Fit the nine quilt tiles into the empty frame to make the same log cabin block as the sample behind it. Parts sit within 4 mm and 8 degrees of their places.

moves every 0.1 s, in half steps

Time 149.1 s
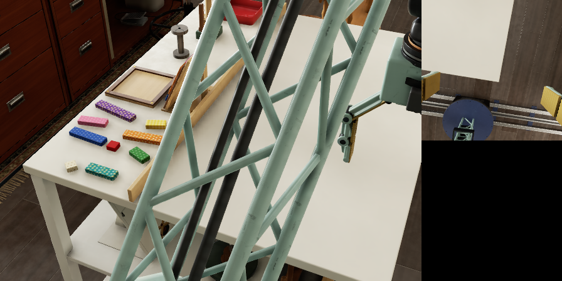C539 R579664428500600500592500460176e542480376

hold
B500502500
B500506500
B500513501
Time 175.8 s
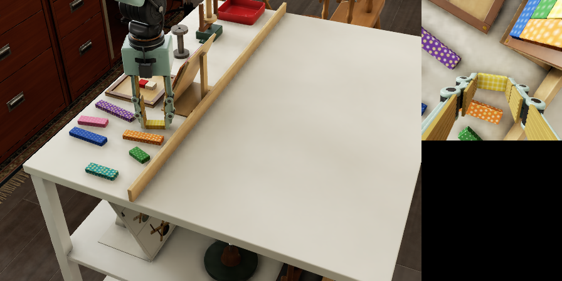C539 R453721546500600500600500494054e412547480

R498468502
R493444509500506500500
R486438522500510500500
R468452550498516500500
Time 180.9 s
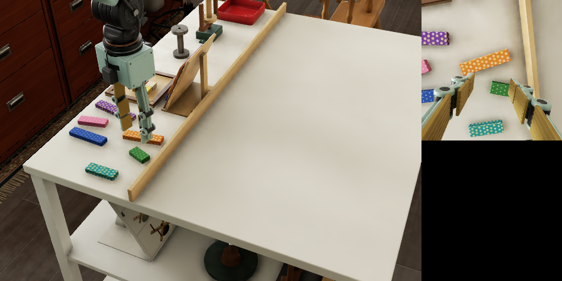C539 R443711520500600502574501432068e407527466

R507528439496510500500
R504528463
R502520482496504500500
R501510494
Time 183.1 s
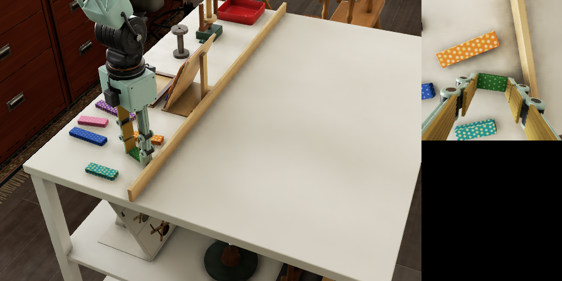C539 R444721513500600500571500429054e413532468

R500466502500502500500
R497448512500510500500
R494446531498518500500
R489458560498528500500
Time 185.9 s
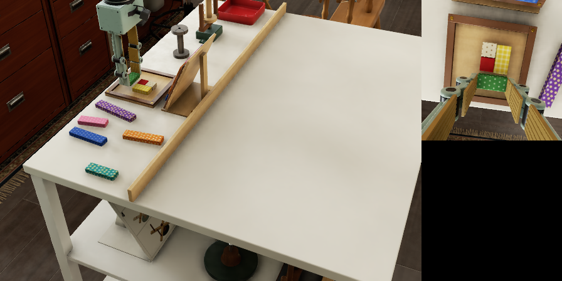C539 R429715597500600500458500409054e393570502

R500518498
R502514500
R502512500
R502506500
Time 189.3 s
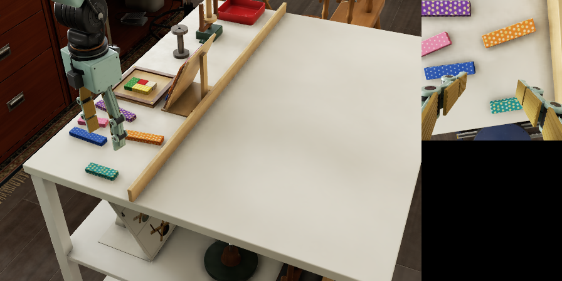C539 R424710515500600502576501435096e397521466

R497514420496464500500
R496522434496468500500
R496528452496474500500
R499526472496482500500
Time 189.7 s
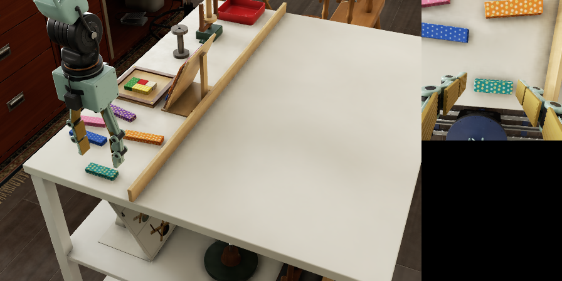C539 R423714501500600501589501455096e400520463

R500518486498490500500
R500508498
R500502500
hold
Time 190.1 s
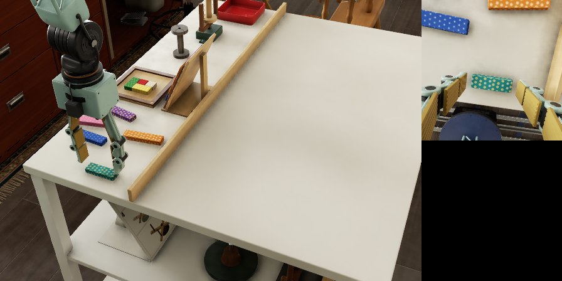C539 R423716499500600501591500459096e401521464

hold
R500514500
R500528500
R500528500
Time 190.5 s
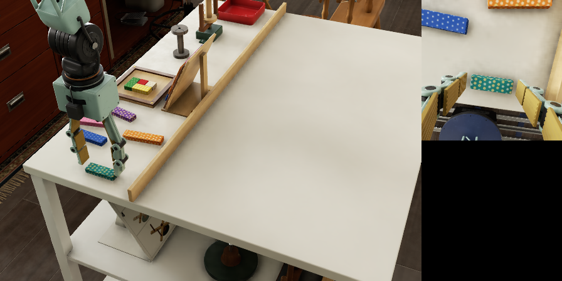C539 R423719499500600500591500459096e402523465

R500516500500500500483
R500506500
hold
R500502500
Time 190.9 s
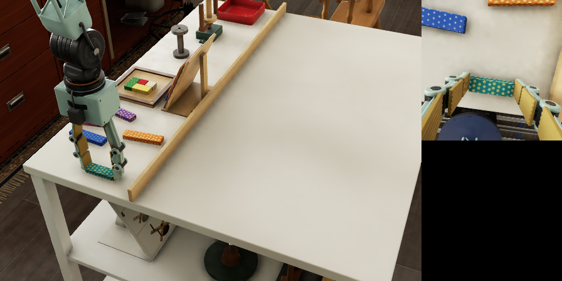C539 R423722499500600500591500459083e403525467

hold
hold
R500500500500500500495
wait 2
R500484500
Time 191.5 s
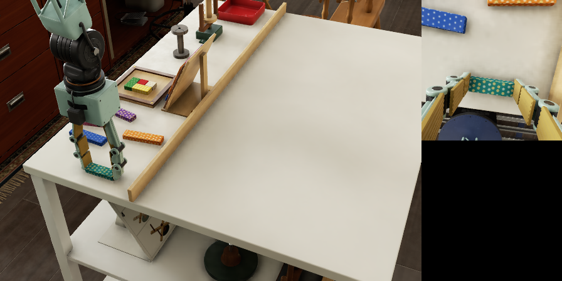C539 R423721499500600500591500459082e403525467

R500466502
R502448514
R506446534498500500500
R512460567
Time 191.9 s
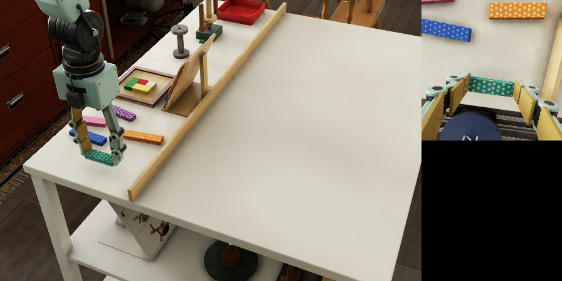C539 R424711504500600500591500459082e400519463

R515478597
R517494613
R518494615
R517496613
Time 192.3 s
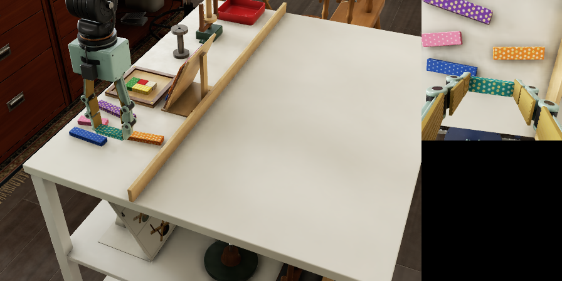C539 R428709527499600497591500459082e398525470

R517500613
R517502613
R520502614
R519502613
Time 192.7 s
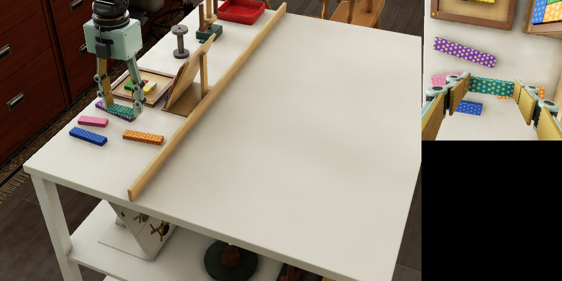C539 R432708550499600497591500459082e397535479

R517502613
R517502613506502499500
R517504613
R517506613
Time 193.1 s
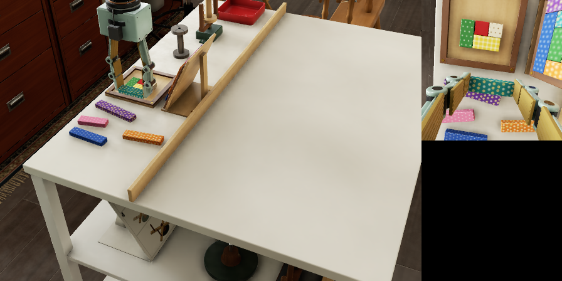C539 R436708573499600498591500458082e398549489

R518506615
R518508615506500497500
R517512611
R515520595
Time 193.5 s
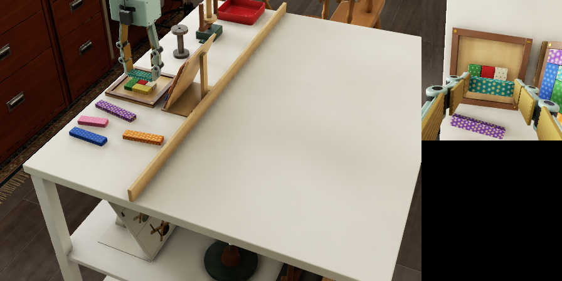C539 R440709596499600498591500458082e399569500

R513524575
R510526549
R505520528
R501514510
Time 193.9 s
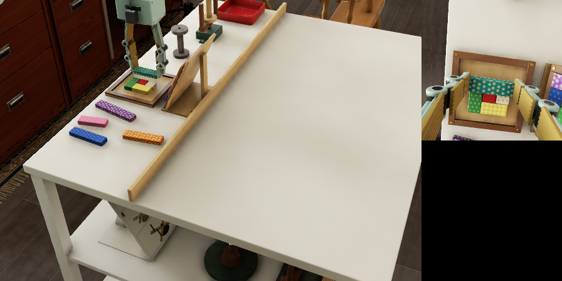C539 R442714605500600499591500458082e400583505

hold
hold
hold
R500508500
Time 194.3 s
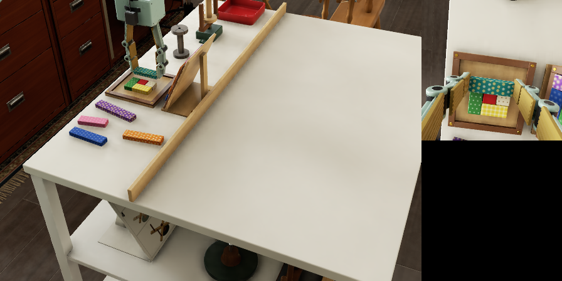C539 R442714605500600500591500458082e400582505

R502518498
R500522498
R500520498
R500514498
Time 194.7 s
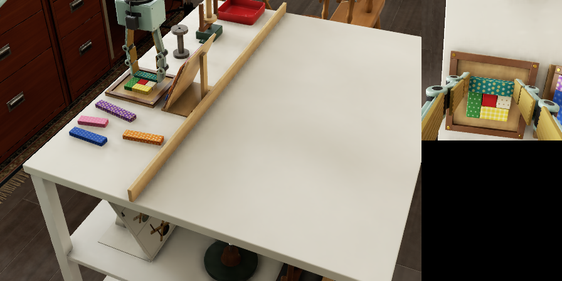C539 R442718604500600500591500458082e400585505

R500512498
R500506498
R500504500500500500510
R500502500500500500509
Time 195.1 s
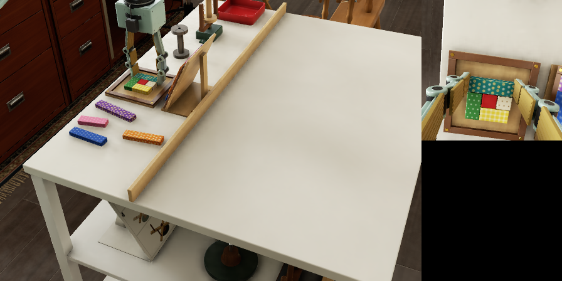C539 R442720604500600500591500458083e400585505

hold
hold
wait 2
R500486500
R498470498500500500504
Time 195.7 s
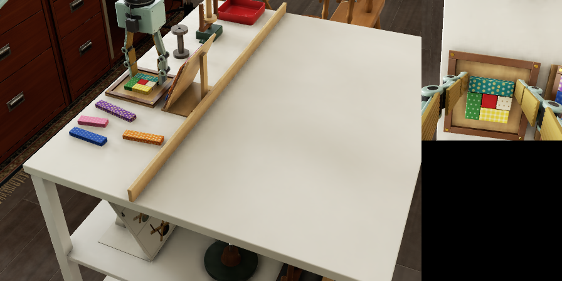C539 R442719604500600500591500458092e400585505

R490456487500498500500
R480456470500496500500
R465466446500494500500
R455480425500492500500
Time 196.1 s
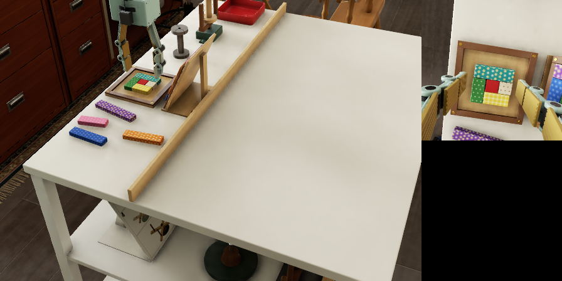C539 R438711598500600501592500460096e397571501

R448492414498490500500
R445494412496490500500
R446496414496492502500
R448498414496492502500
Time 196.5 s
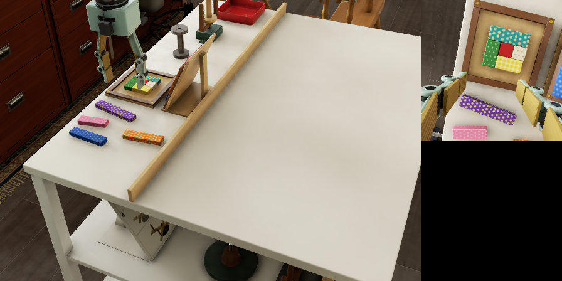C539 R426710580501600502594500467096e391551493

R449500413494492503500
R448502414494490501500
R446506416494490501500
R446510416496490502500
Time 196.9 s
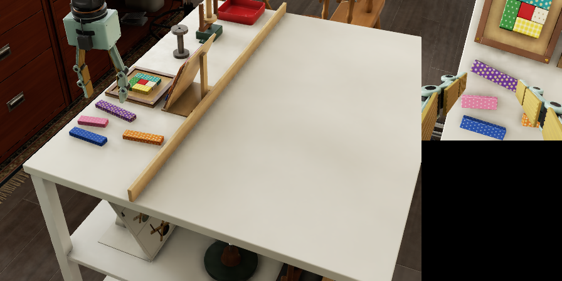C539 R415710562501600502596499473096e386538487

R458522430496492502500
R470530447496494502500
R482528470494496503500
R492522485
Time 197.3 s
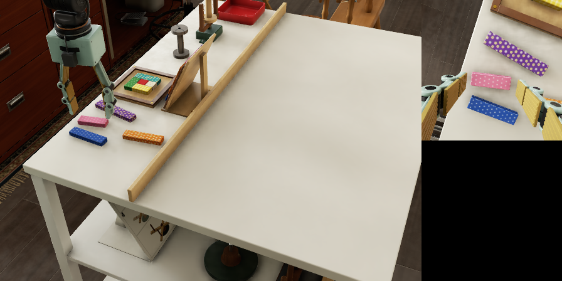C539 R407715551501600501597500478096e383535485

R498510496
hold
hold
hold
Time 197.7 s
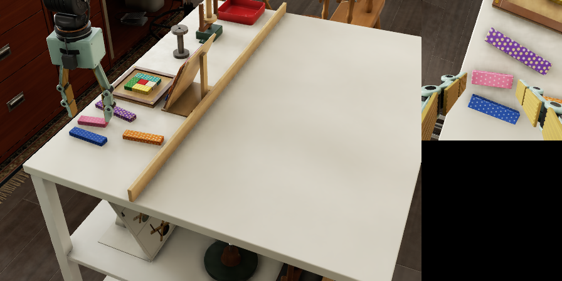C539 R407716551500600500598500478096e384536486

R502516500
R502526500
R500528500
R500514500500500500483
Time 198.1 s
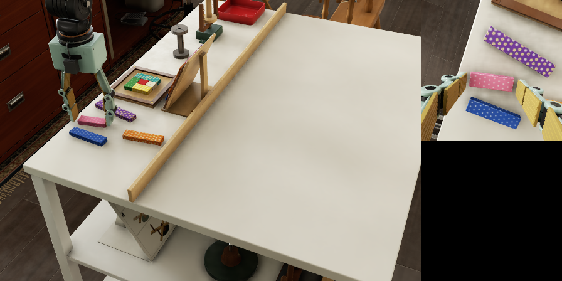C539 R407720551500600499598500478096e385539488

R500506500
R500506500
hold
hold
